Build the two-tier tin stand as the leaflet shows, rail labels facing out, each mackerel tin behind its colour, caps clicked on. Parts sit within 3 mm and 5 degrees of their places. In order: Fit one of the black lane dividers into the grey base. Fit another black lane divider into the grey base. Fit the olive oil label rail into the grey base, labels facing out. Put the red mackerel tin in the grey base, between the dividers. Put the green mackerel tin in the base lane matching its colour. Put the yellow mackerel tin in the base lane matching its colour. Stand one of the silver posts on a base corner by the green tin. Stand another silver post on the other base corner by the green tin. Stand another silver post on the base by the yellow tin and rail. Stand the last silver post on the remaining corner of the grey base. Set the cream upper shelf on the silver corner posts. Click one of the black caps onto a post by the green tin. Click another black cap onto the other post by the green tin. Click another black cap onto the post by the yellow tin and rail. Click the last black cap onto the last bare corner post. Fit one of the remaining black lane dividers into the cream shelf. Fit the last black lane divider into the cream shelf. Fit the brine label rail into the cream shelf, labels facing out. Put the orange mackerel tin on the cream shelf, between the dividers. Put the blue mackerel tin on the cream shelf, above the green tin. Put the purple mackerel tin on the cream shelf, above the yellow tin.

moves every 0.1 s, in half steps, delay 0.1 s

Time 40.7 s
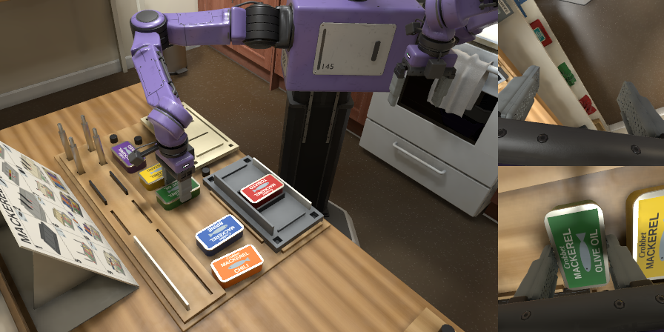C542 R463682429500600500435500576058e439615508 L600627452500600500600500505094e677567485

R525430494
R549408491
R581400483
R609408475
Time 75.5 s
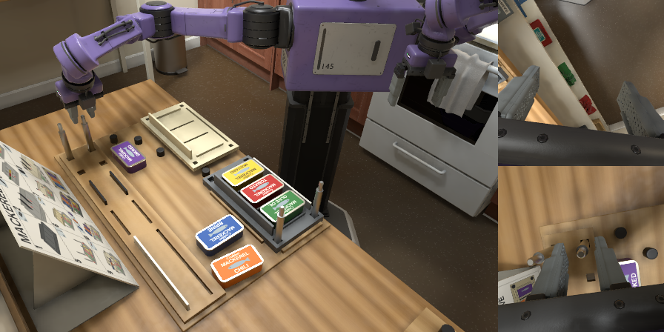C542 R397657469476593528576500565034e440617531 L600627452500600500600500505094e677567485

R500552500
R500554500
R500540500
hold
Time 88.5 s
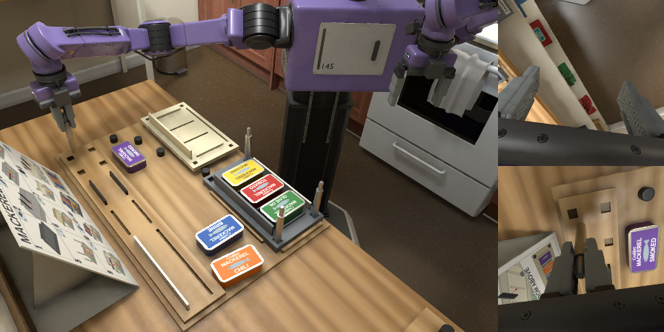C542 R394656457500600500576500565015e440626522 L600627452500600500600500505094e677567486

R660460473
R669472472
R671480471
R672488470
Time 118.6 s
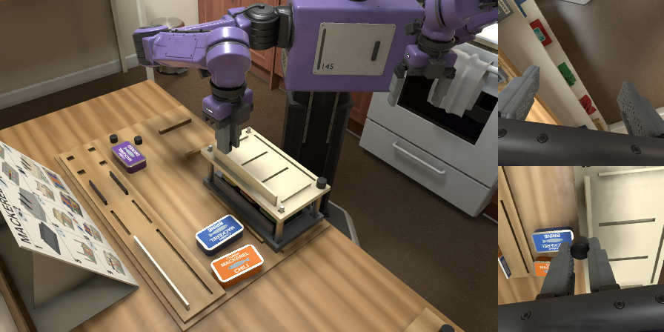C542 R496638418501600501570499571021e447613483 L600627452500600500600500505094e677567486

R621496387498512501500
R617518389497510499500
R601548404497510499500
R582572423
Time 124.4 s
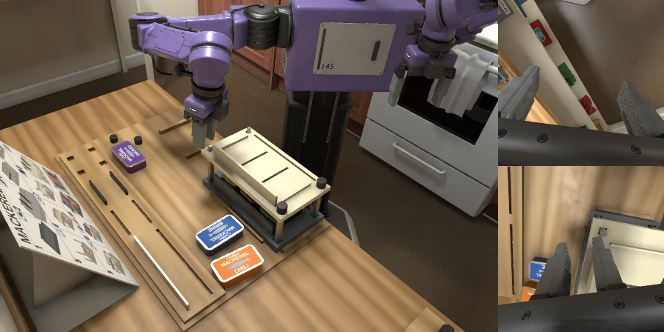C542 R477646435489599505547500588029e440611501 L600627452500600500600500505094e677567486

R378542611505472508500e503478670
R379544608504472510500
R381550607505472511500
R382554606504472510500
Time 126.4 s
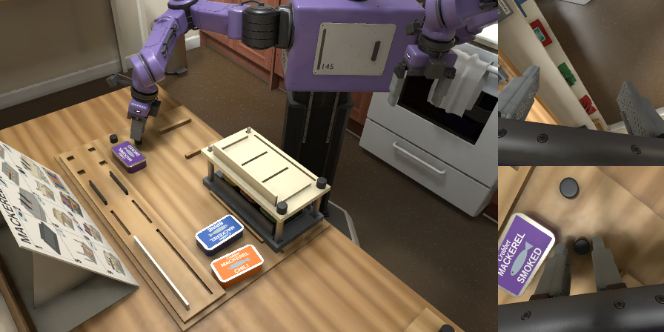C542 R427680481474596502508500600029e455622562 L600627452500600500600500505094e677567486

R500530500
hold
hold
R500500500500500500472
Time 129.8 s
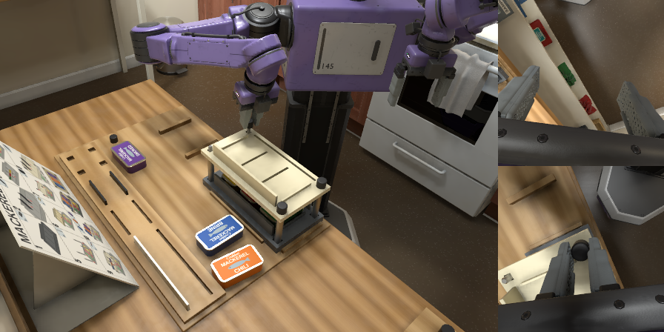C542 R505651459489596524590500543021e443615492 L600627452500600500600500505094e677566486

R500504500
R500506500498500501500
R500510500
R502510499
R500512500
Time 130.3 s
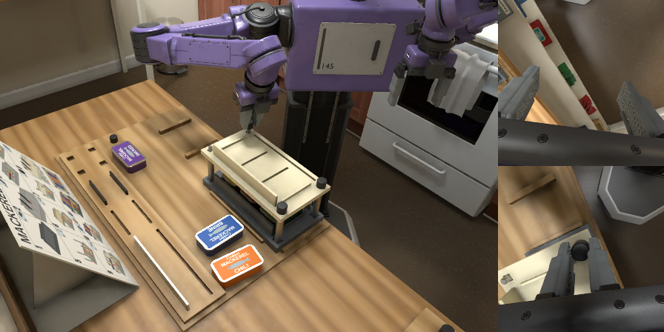C542 R505652459489596524590500543021e443615492 L600627452500600500600500505094e677566486

R500512500
R500514500
R500514500
hold
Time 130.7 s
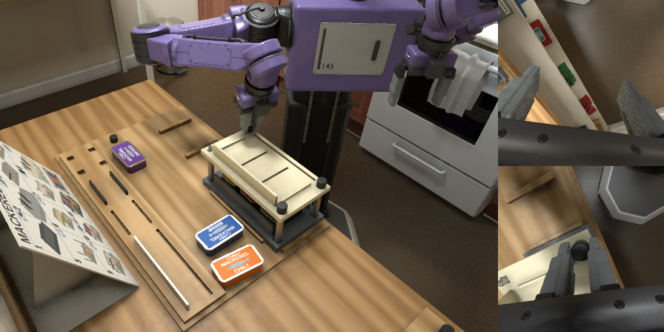C542 R505653459488597523590500543021e443616492 L600627452500600500600500505094e677566486

hold
hold
hold
R500510500
R500518500
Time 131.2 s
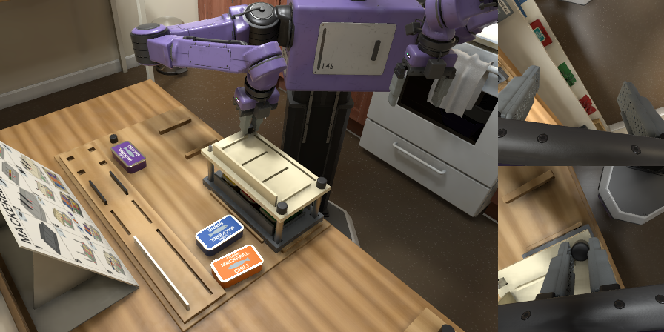C542 R505655459488597523590501543021e443616492 L600627452500600500600500505094e677566486

R500524500
R500530500
hold
hold
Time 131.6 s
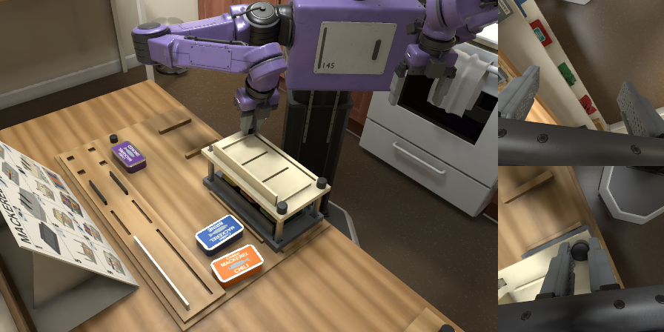C542 R506655459488597523590501543021e443616492 L600627453500600500600500505094e677566486

hold
hold
hold
R498504501
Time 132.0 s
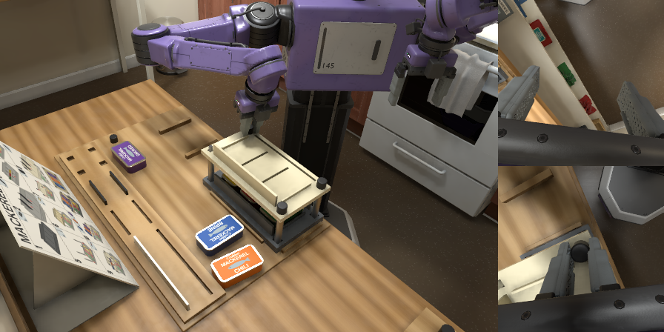C542 R506656459488597523590501543021e443617492 L600627453500600500600500505094e677567486

R497490499
R497488499
R500488500500500500511
R501490502
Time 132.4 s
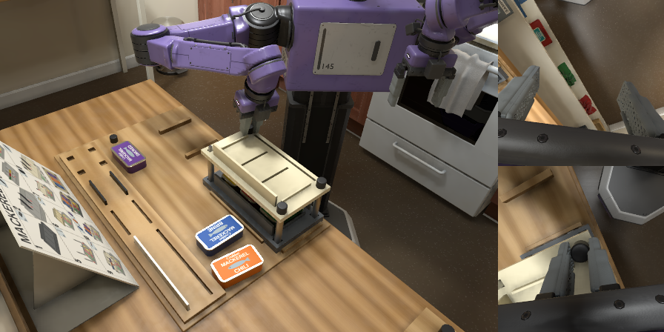C542 R505656459489597524590500543021e443617492 L600627452500600500600500505094e677567486

hold
hold
R499498498
R499484498
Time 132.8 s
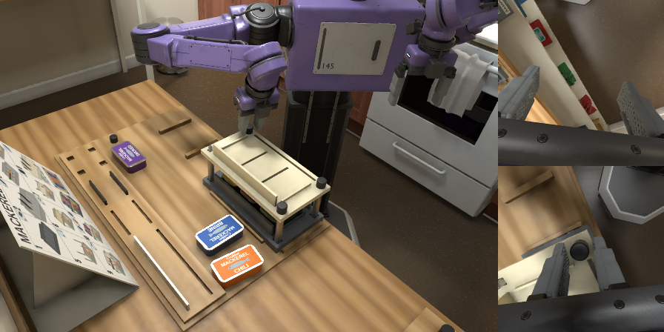C542 R506655459488597523590501543032e443616492 L600627452500600500600500505094e677566486

R496468500
R478454507499500498500
R454452512496500498500
R414462521493500497500
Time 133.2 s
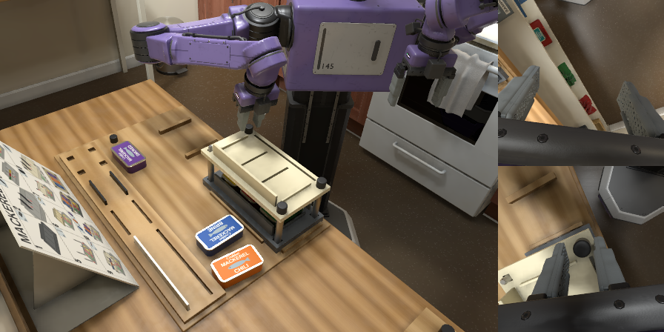C542 R505651459488597523590501543032e443614492 L600627452500600500600500505094e677566486

R383476528492500495500
R360494533491502496500
R352506535491502496506
R349518538491500496500
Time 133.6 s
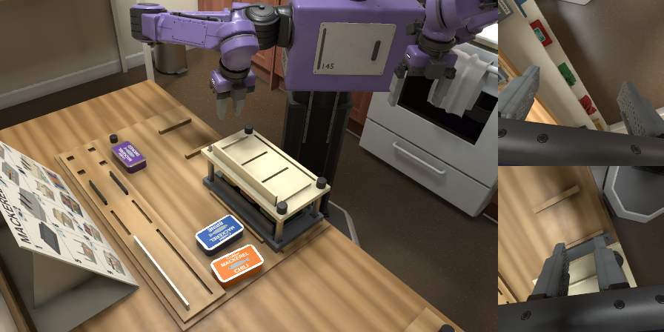C542 R489646463491598519590500543032e439609513 L600627452500600500600500505094e677567486

R351526536490500495500e526524656
R350532535490500495500
R350538535490500495500
R350544535491500496500
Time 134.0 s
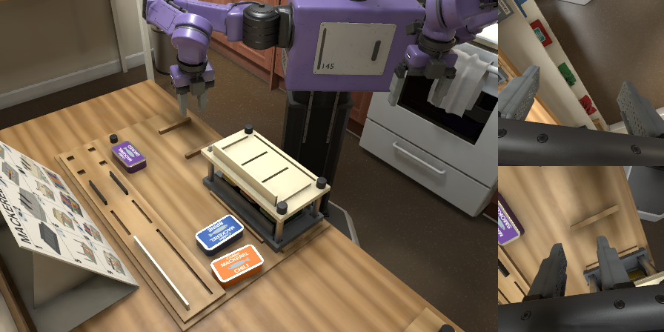C542 R466649469494599514591500542038e442610539 L600627452500600500600500505094e677567486

R352548535491500496500
R354552534489500497500
R354556534489500497500e531580535
R356562533489500497500e528584518
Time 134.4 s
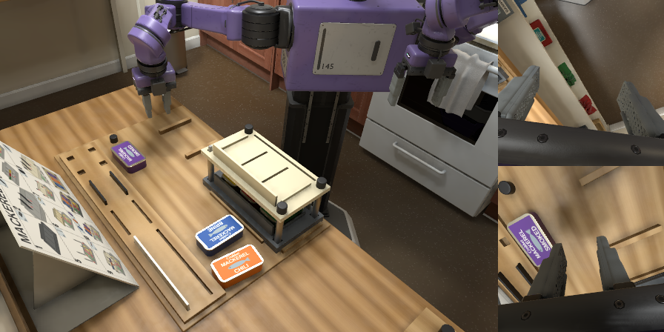C542 R443656474497600508591499542038e448620552 L600627452500600500600500505094e677567486

R360568533492500498500e523584502
R370576529492500498500e520584490
R384582525494500499500e518582479
R413576519494498499500e516568481
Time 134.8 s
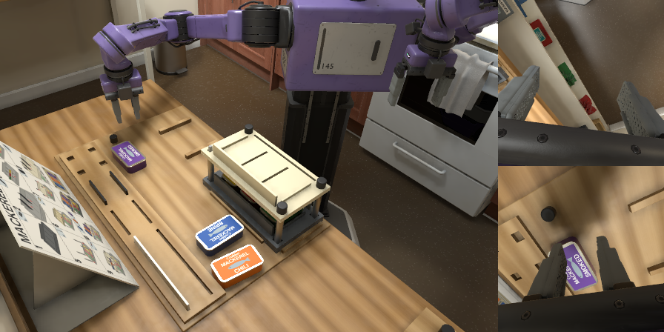C542 R421666480499600503591499542038e452632554 L600627452500600500600500505094e677567486

R444564512e514552484
R471542506
hold
hold
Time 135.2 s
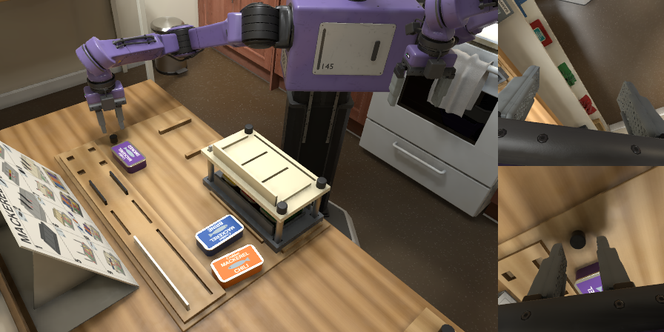C542 R410677483501600500590499543038e454642551 L600627452500600500600500505094e677567486

hold
hold
R499514498
R499528498500502500500
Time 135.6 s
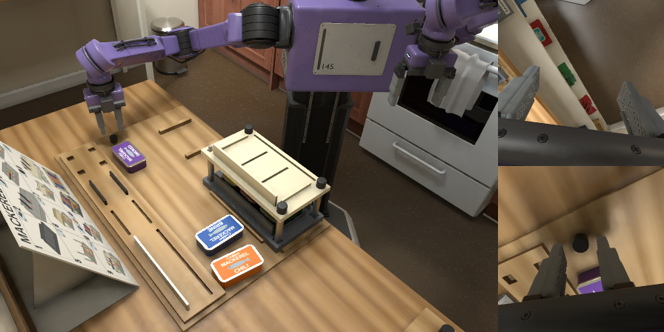C542 R409678483500600500590500543038e454642551 L600627452500600500600500505094e677567486

R499540498
R497540499
R497530499
hold
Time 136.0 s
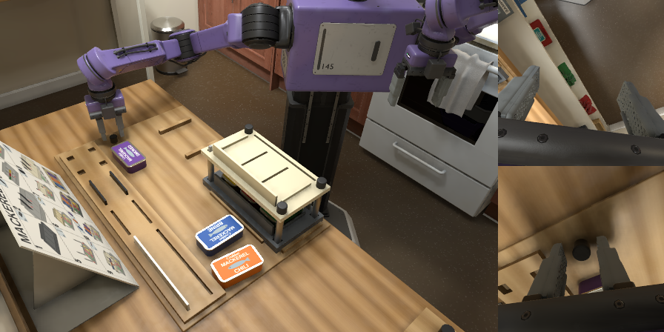C542 R409683483500600500591500542038e455645551 L600627452500600500600500505094e677567486

hold
R502502499498500501462
Re505508497
hold
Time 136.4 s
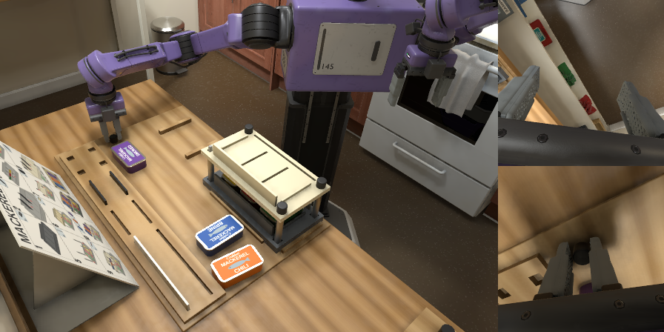C542 R409685482500600500591500542021e456646550 L600627452500600500600500505094e677567486

hold
hold
hold
R504482500
R513462494500498500500
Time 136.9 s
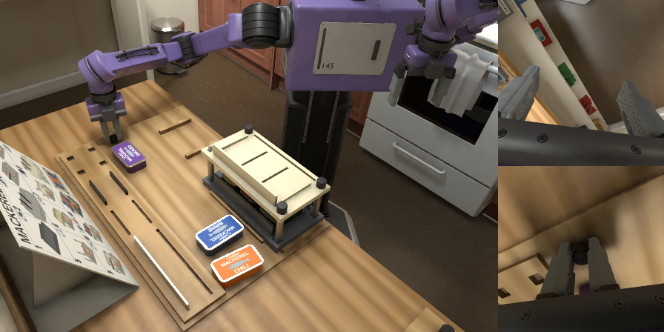C542 R409685482500600500591500542021e456646550 L600627452500600500600500505094e677566486

R537432479500496500500
R565412464502494499500e472444504
R593402449502490499500
R613404439502488499500
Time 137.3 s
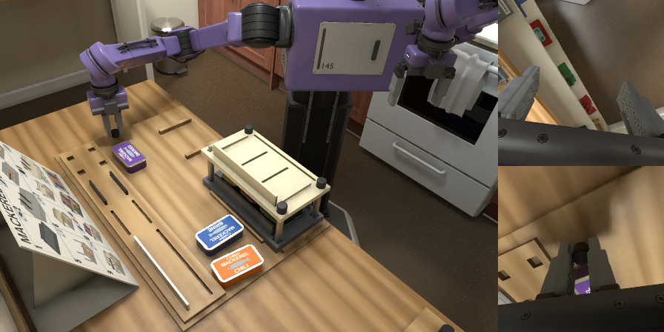C542 R413677480499600499590501544021e454641551 L600627452500600500600500505094e677566486

R625412432502486499500
R632420427501486497500
R636426427501486497500
R638432426499486498500e462444432
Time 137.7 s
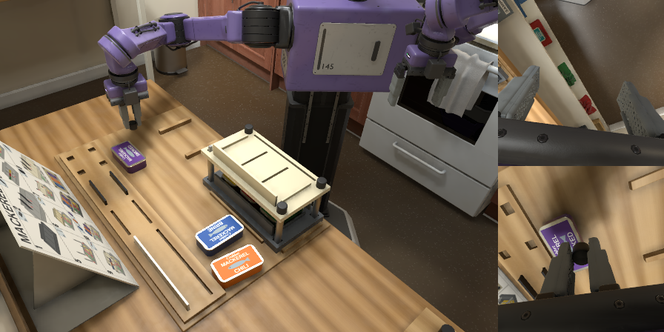C542 R431662470499600500587501550021e448630549 L600627452500600500600500505094e677567486

R641438424499486498500
R643444423499486498500
R644452422501486497500
R644460422501484497500
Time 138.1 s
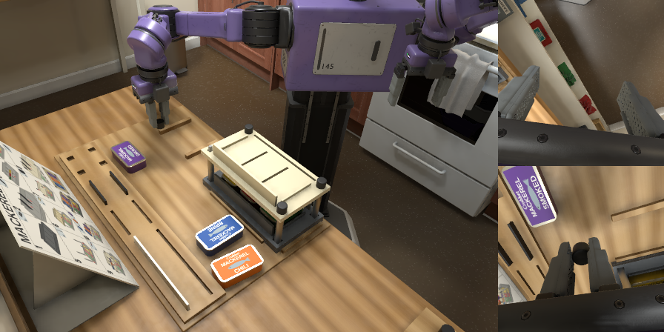C542 R452652458499600500583501556021e442621538 L600627452500600500600500505094e677567486

R641478424500484500500
R633496429500486500500
R603516445499490498500
R568528465499494498500
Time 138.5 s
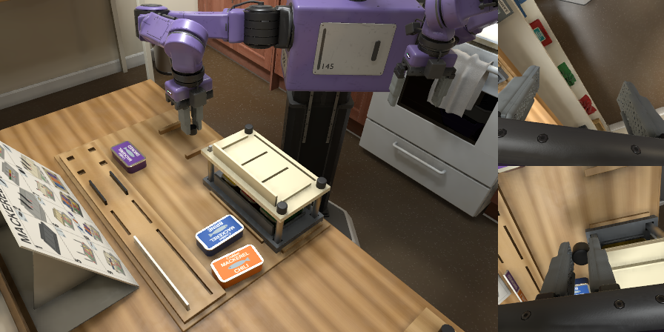C542 R473648445499600500578500563021e438614518 L600627452500600500600500505094e677567486

R535526481
hold
hold
hold
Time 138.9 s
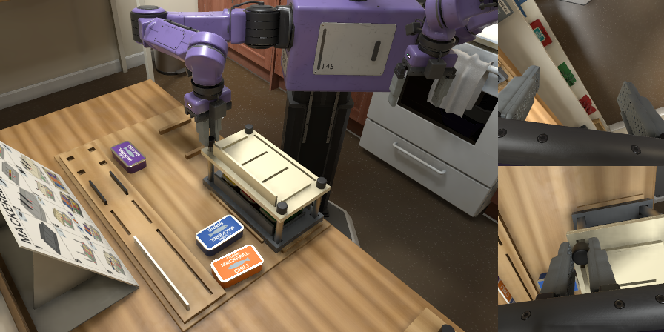C542 R482651441500600500576500565021e439612511 L600627452500600500600500505094e677567486

hold
hold
R500502500
R498506501500498500500
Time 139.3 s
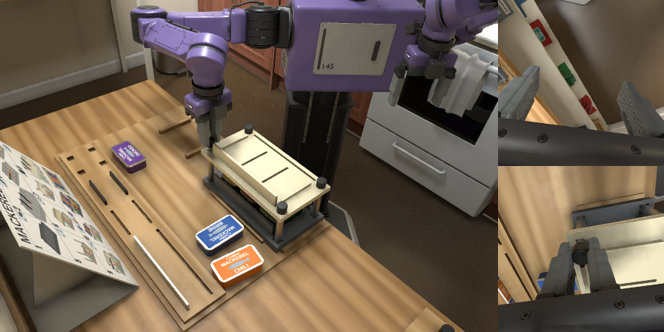C542 R482652441500600500576500565021e439612511 L600627452500600500600500505094e677567486

R498510501
R500510500
R500512500
R500512500
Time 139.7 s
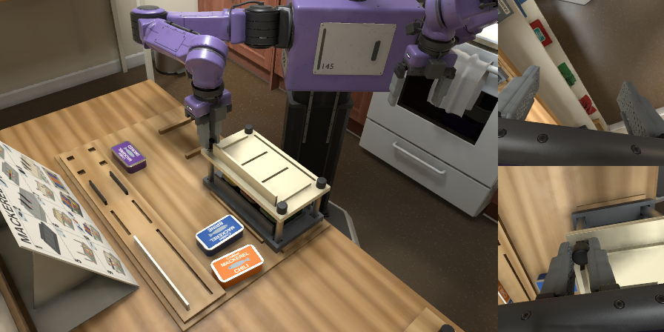C542 R482653441500600500576500565021e439612511 L600627452500600500600500505094e677567486

R500514500
R500514500
hold
hold
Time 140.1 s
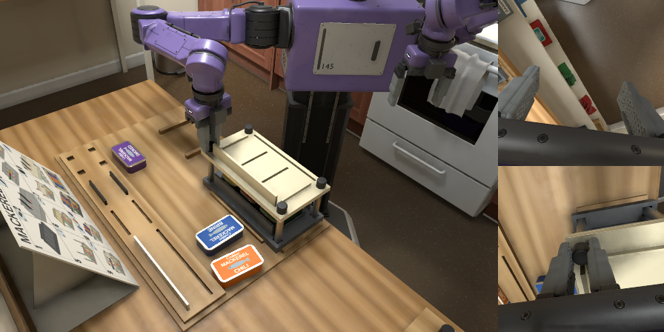C542 R482655441500600500576500565021e439613511 L600627452500600500600500505094e677567486

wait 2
R500510500
R500518500
R500524500
R500530500
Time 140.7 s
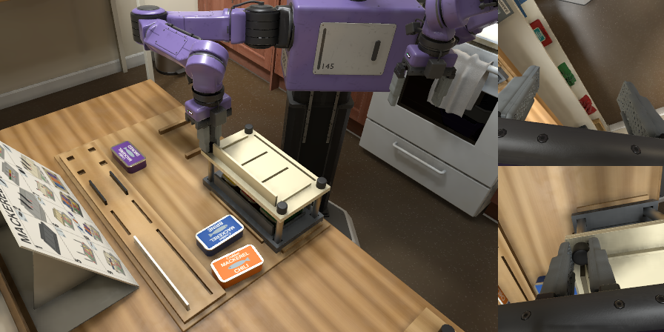C542 R482655441500600500576500565021e439613511 L600627452500600500600500505094e677567486

hold
R497528499502500499500
R497528499
hold
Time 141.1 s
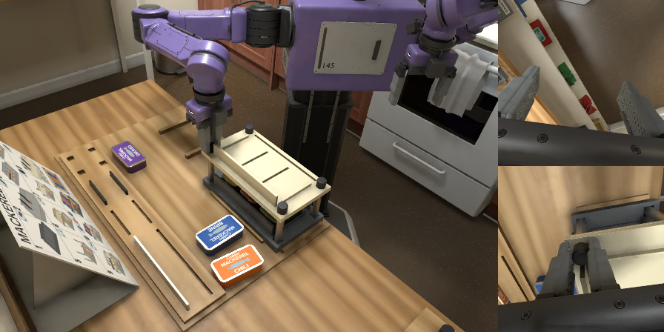C542 R482656441500600498576501565021e439613512 L600627453500600500600500505094e677567486

hold
hold
R497508499
R497494499
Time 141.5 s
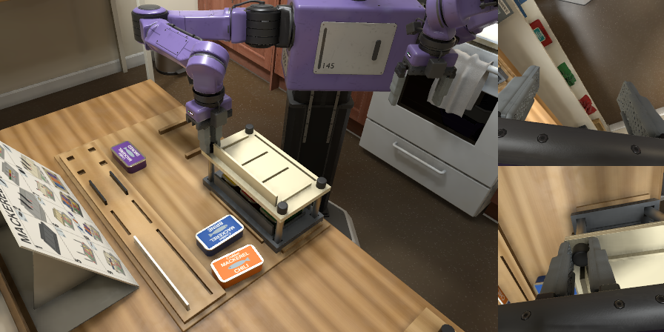C542 R482656441500600498576501565021e439613512 L600627453500600500600500505094e677567486

R497492499
R498492501503500501511
hold
R501492502
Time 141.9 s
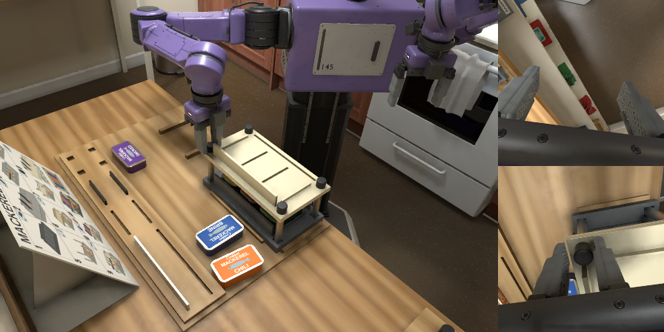C542 R482656440500600500576500565032e439613512 L600627452500600500600500505094e677567486

R500482500500500500500
R496468498
R482456497
R462454495
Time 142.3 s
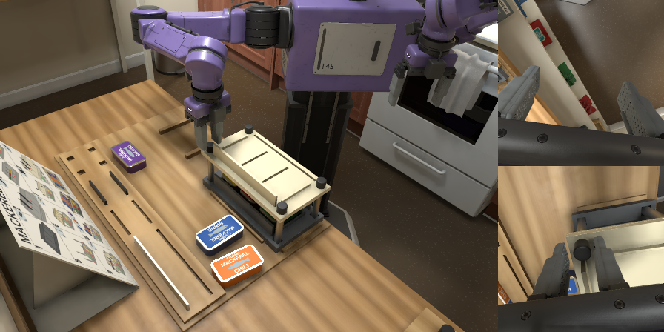C542 R482653441500600500576500565032e439613511 L600627452500600500600500505094e677567486

R428470493
R395494490
R371520486
R358542485500500500495
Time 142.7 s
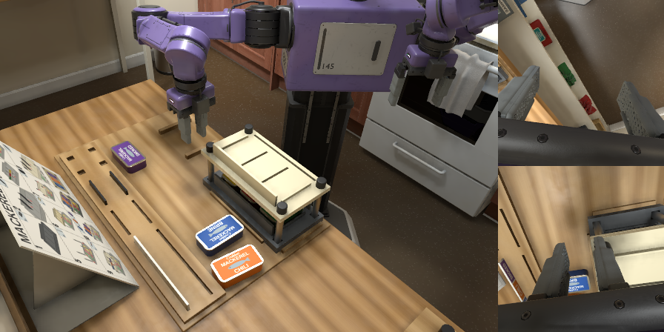C542 R470648439500600500576500565032e438613514 L600627452500600500600500505094e677567486

R358558485
R359568486
R365576488499502503500
R368584488
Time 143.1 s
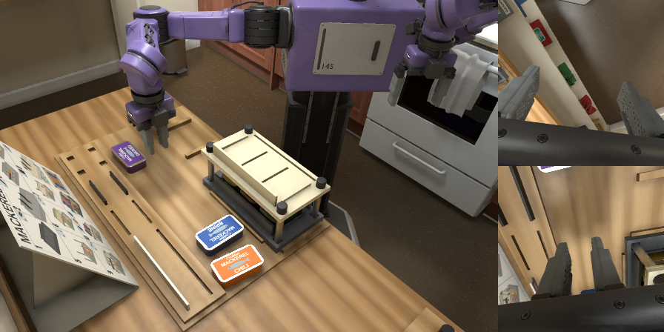C542 R448657437501600500576499565027e438615519 L600627452500600500600500505094e677567486

R377592487
R389594489
R418584492
R445568494
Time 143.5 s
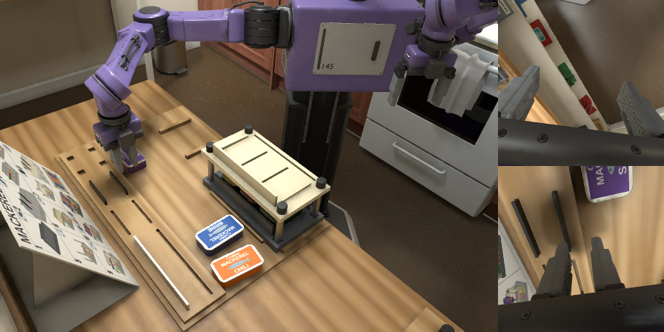C542 R430671436501600500577499564027e439616519 L600627452500600500600500505094e677567486

R472544496
hold
hold
hold
